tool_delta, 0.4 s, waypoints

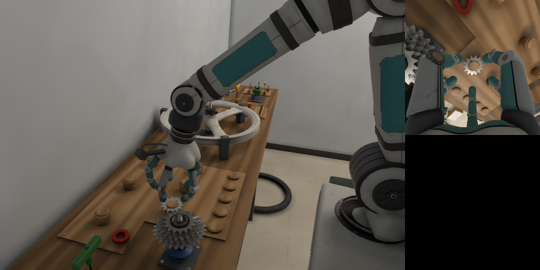R -68 455 625, -19 98 5, 38 3 92, 71, tips 0 -44 146, 41 -14 146, 26 35 146, -26 35 146, -41 -14 146. Camera 553, 1 44 90, 100 -2 0

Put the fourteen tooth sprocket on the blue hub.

R495513561495478518501t500501500i500500500m500500500r500501500l500500500
